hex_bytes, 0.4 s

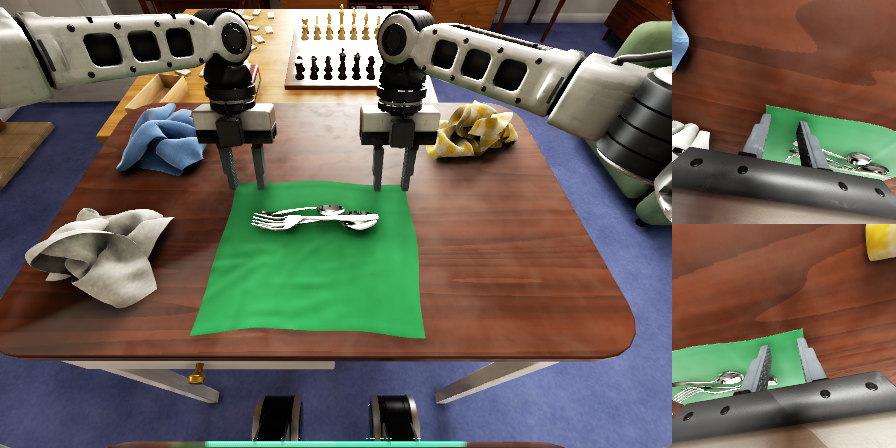R 93 380 358, 0 94 -34, 100 0 0, 36. L -150 379 361, 0 94 -34, 100 0 1, 36. Base. Head 0 54. Camera 1201, 0 81 58, 100 0 0

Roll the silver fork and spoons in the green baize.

81A7F9845800800800AD481B805845800800800AC3800800800800800
